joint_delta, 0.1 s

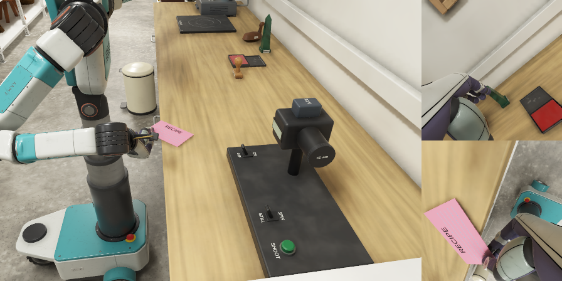R joints -48 23 46 138 100 -86 103, 200 -248 884, 34 94 0, 0 0 -100, 0, tips 16 43 121, 21 55 121, 4 55 123, -12 51 120, -28 53 107. L joints 85 62 -45 105 71 -97 34, 534 323 1154, 0 0 -100, -100 0 0, 93, tips 15 10 122, 21 -103 119, 4 -105 123, -13 -106 119, -28 -102 98. Torso joints 367. Camera 237 -1065 1431, 14 80 -58, 99 -16 2

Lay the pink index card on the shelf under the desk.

R495501512510510498509501t502518492i499487495m501493497r500500500l500500500
